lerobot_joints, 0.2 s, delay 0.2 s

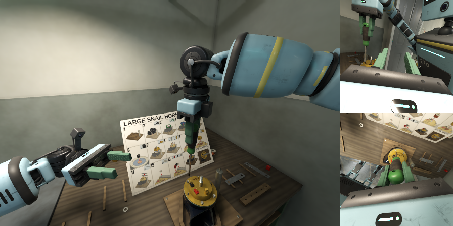R joints 152 15 -102 73 -59 96 1, 541 -68 275, 2 1 -100, 82 -57 1, 32. L joints 99 55 -72 101 1 64 -92, 454 124 248, -30 -93 20, -95 30 0, 46. Torso joints 376. Base. Camera 218 0 469, 94 0 -34, 0 -100 0
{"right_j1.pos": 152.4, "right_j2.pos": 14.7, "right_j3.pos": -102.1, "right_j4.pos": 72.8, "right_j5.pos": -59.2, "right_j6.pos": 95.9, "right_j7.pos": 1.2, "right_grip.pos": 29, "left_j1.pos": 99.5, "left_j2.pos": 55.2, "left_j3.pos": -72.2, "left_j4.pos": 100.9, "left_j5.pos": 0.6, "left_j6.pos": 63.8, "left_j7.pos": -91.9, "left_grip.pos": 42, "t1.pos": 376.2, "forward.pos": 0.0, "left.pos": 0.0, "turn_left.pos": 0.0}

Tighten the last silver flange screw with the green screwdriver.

{"right_j1.pos": 150.0, "right_j2.pos": 17.7, "right_j3.pos": -97.2, "right_j4.pos": 69.8, "right_j5.pos": -63.1, "right_j6.pos": 101.3, "right_j7.pos": -42.9, "right_grip.pos": 0, "left_j1.pos": 99.4, "left_j2.pos": 55.2, "left_j3.pos": -72.2, "left_j4.pos": 101.0, "left_j5.pos": 0.6, "left_j6.pos": 63.8, "left_j7.pos": -92.0, "left_grip.pos": 42, "t1.pos": 376.3, "forward.pos": 0.1, "left.pos": -0.2, "turn_left.pos": 0.0}
